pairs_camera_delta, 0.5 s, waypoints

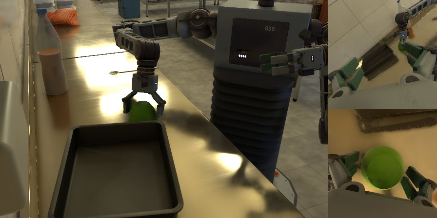R -75 20 1154, -7 98 19, -96 -12 26, 112. L 297 -129 924, -98 15 9, 6 -20 98, 112. Camera 591, 0 -88 -48

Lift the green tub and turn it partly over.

R: position x=+0 y=+0 z=+0 grip=-24 | L: position x=+0 y=+0 z=+0
